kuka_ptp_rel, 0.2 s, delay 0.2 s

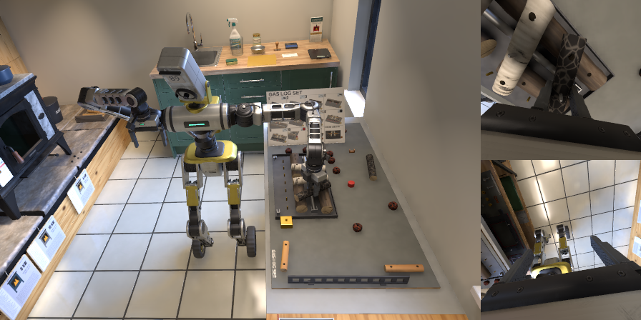R joints 147 43 -107 113 -43 97 -113, 303 -157 340, 0 0 -100, 0 -100 0, 110. L joints 71 93 -74 99 90 -86 127, 347 507 85, 1 1 -100, 87 50 1, 33. Torso joints 375. Base. Camera 1377 326 1037, -80 -9 -60, -4 100 -9

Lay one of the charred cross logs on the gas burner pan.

L: PTP_REL {A1 -0.21, A2 0.03, A3 -0.19, A4 -0.05, A5 -0.03, A6 0.39, A7 -0.07}
L: GRIP(22.8)
